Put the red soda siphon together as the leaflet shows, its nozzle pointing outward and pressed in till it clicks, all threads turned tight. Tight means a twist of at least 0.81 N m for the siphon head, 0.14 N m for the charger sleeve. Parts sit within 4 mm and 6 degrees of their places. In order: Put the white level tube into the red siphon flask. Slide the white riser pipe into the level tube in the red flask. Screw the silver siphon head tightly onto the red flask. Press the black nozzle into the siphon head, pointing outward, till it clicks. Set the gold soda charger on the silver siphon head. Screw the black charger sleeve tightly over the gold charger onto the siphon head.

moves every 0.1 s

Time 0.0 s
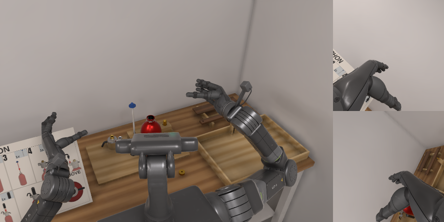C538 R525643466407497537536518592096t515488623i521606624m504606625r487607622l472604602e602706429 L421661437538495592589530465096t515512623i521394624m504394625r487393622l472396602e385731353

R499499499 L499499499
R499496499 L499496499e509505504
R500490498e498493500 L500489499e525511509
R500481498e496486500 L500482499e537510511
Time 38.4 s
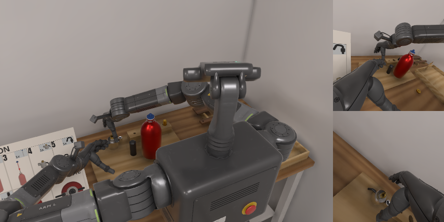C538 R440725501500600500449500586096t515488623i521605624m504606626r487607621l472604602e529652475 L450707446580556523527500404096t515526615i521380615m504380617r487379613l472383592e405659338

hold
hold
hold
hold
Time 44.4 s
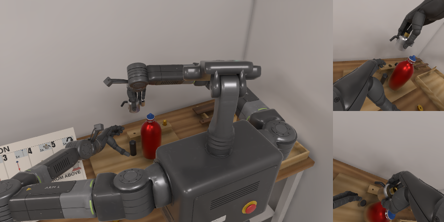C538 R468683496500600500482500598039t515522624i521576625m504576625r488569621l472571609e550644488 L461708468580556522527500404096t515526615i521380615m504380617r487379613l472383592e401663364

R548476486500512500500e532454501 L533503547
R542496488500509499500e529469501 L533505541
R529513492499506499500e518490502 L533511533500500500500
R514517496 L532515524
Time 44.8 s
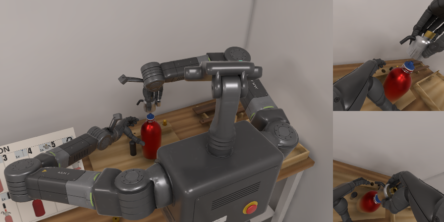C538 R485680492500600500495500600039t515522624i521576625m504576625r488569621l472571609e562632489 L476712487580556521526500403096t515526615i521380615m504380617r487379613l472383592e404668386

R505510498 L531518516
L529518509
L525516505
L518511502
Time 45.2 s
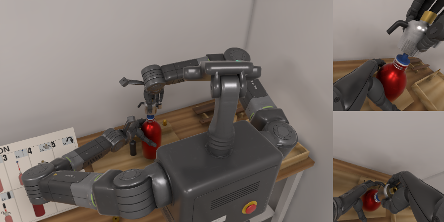C538 R485682492500600500495500600039t515522624i521576625m504576625r488569621l472571609e562633490 L487719492580556522526500403096t515526615i521380615m504380617r487379613l472383592e410681393

L509504501
hold
hold
hold
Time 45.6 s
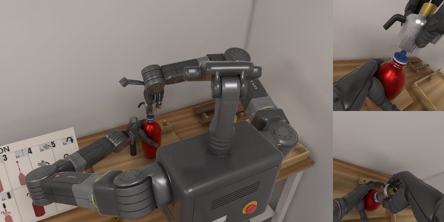C538 R485682492500600500495500600039t515522624i521576625m504576625r488569621l472571609e562633490 L488720492580556522526500404096t515526615i521380615m504380617r487379613l472383592e411683394

L501499499t500496503i500506504m500505504r500505503l500503503
Lt500495503
Li500506504m500505504r500504503l500504503
Lt500502498i500506503m500506503r500504503l500504504
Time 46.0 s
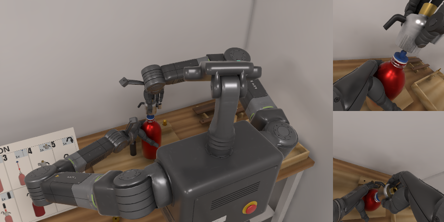C538 R485682492500600500495500600039t515522624i521576625m504576625r488569621l472571609e562633489 L488720492580556522526500404096t515522617i521386620m504385621r488384616l472387596e411684394

Li500506503m500506503r500504503l500504504
Li500505503m500506503r500505503l500506504
Li500503502m500505502r500505503l500504503
Lm500505502r500505503l500505503
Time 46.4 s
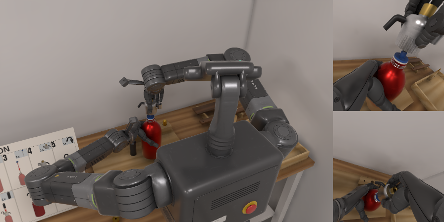C538 R485682492500600500495500600039t515522624i521576625m504576625r488569621l472571609e562633489 L487720492580556522527500404096t515526615i521391623m504393625r488390620l472394601e411683394

Li500499499m500505501r500505502l500505503
Lr500505501
Lm500505500r500505500l500505502
Lm500505500r500506500l500504502
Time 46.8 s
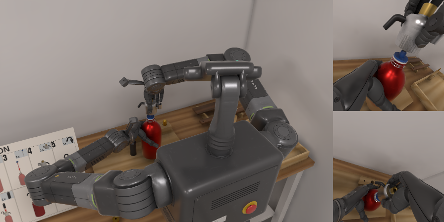C538 R485682492500600500495500600039t515522624i521576625m504576625r488569621l472571609e562633490 L488720492580556522526500404096t515526615i521390622m504399625r488397621l473403606e411683394

Li500499500m500505500r500505500l500505502
Lt500501500m500505500r500506500l500505502
Lt500502499m500505500r500506500l500505502
Lt500503498m500505500r500506500l499505501
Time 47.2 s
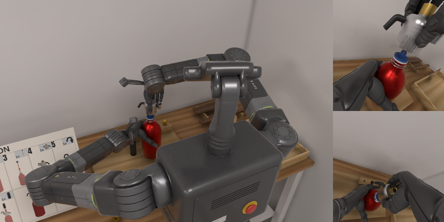C538 R485682492500600500495500600039t515522624i521576625m504576625r488569621l472571609e562633490 L487720492580556522526500404096t514528614i521389622m504405625r488404621l473409609e411684394

Lt501503498m500505500r500501500l499500500
Lt501490505i500510503m500504500r500499500l499493497
Lt501476511i500518505m500508500
Lt502464513i499524505m500512500
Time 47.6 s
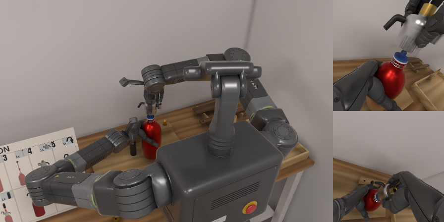C538 R485682492500600500495500600039t515522624i521576625m504576625r488569621l472571609e562633490 L487720492580556522527500404096t515519619i521399625m504406625r488403621l472404606e411684394

Lt502464509i499522505m500515499r500507501l501500500
Rt503538486 Lt502468505
Lt503469503i499521503m500518497r500506501l500507503
Lt503459502i499532499m500525496r500505500l500510503
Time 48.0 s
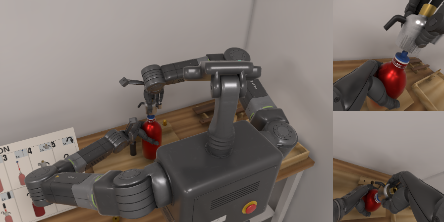C538 R485682492500600500495500600039t515522624i521576625m504576625r488569621l472571609e562633490 L487720493580555523527501404086t514506623i522403626m504409626r488407622l472408608e411684394

Lt503457501i499532498m500526496l500508503
Lt503457502i499528498m500527496r500505500
R502501496499500499500 Lt503456501i499526498m500528495
R502504494499500497500 Ll500499500
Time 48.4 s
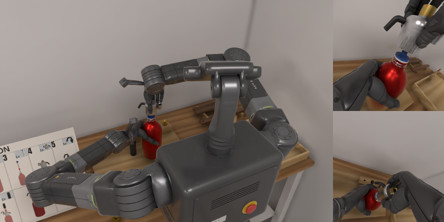C538 R485682491501600499495501600039t515522624i521576625m504576625r488569621l472571609e562633490 L487720492580555523527502404083t514506624i521409625m504409626r487407622l472412610e411684394

R502507495
R501509498
R501510499 L502499499
R502510499
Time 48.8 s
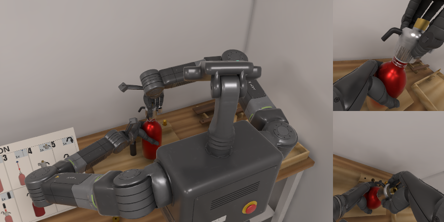C538 R485686490503600499495501600039t515522624i521576625m504576625r488569621l472571609e561635490 L487720492580555523527501404082t514506624i521409625m504409626r487407622l473412610e411684394

R502509499
R501508499
R501505499
hold
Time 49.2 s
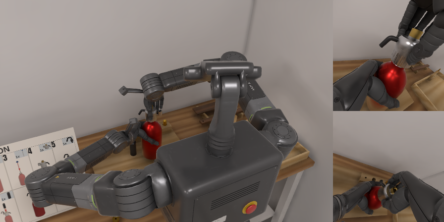C538 R485690490503600499495501600039t515522624i521576625m504576625r488569621l472571609e561637490 L487720492580555523527502404082t513506624i521409625m504409626r487407622l473412610e411684394

hold
hold
hold
R502499499500511500500
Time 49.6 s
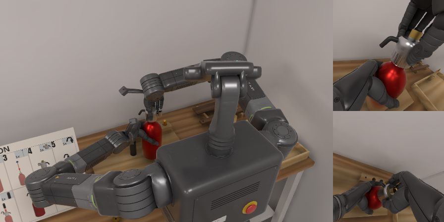C538 R485690490503600499496501600039t514522624i521576625m504576625r488569621l472571609e561637490 L487720492580555523527502404082t513506624i521409625m504409626r487407622l473412610e411685393

R502500499500529500500
R501501499501543499500
R500501498501549499500t506537486m501483495
R501501498501540499500
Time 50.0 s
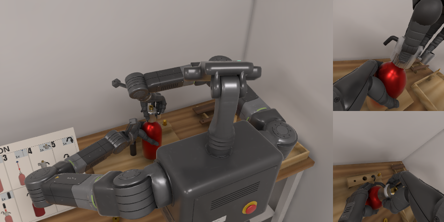C538 R485690491502600498551501586039t513522624i522576625m505577626r488569621l472571609e549639486 L487720492580555523526502404082t512506624i522409625m504409626r488407622l473412610e411685394

R502500498501521499500
hold
R503500498
hold
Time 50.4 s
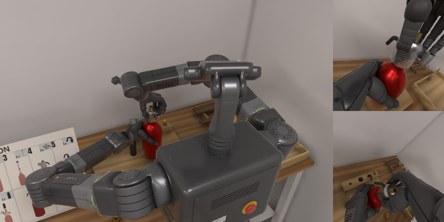C538 R485690491503600498560500580039t513522624i522576625m505576626r488569621l472571609e546637484 L488720492580555523526502404082t512506624i522409625m504409626r488407622l473412610e411685394

R501499499500500500500t505529491i498480496m500487496
Rt501510498i499493499m500496499
Rt500499500i500501500m500501500r500501500l500501500
R502499499t500499500i500501500m500501500r500502500l500502500
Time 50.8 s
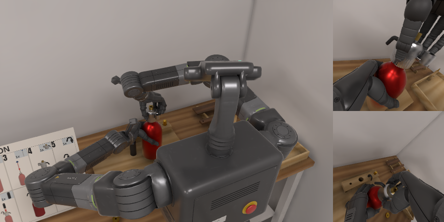C538 R485690491502600498560500580042t513521624i522578625m505578626r488570621l472571609e546637484 L488720492580555523526502404082t512506624i522409625m504409626r488407622l473412610e411684394

Rt500498500i500501500m500501500r500503500l500503500
Rt500498500i500501500m500501500r500503500l500503500
Rt500493500i500504500m500504500r500507500l500507500
Rt501488500i499511499m500511499r500513500l500513500
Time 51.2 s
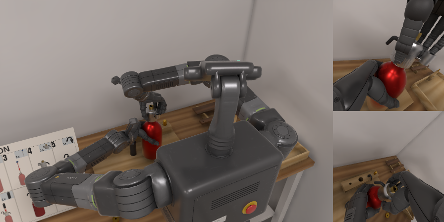C538 R485690491503600498560500580051t513516624i522582626m505582626r488576622l472578609e546637484 L488720492580555523526502404082t513506624i521409625m504409626r488407622l473412610e411684394

Rt501484500i499518499m500514499r500516500l500517499
Rt501483500i499517499m500515499r500518500l500516497
Rt501483500i500514499m500515500r500517500l500513495
Rt501485499m500512500r500515500l501509496
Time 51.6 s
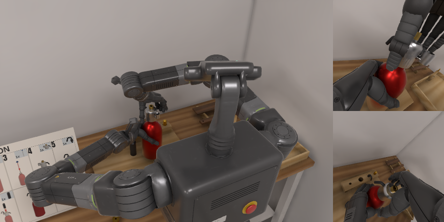C538 R485690491503600498560500580094t515494624i521604624m504602625r488599622l472598606e545637484 L488720492580555523526501404082t513506624i521409625m504409626r488407622l473412610e411684394

Rr500510500l500508496
Ri500501500 Lt502455501
hold
hold
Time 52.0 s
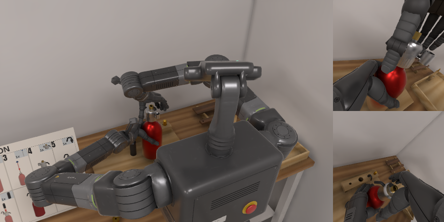C538 R485690491503600498560500580096t515488623i521606624m504606625r487607622l472604602e545637484 L488720492580555523526501404083t513507624i521409625m504408626r488407622l473412610e411684394

R502498499500497500500
R503495500501478502500e518475501
R506493501502460503500e535463503
R509494506501467502500e533474504
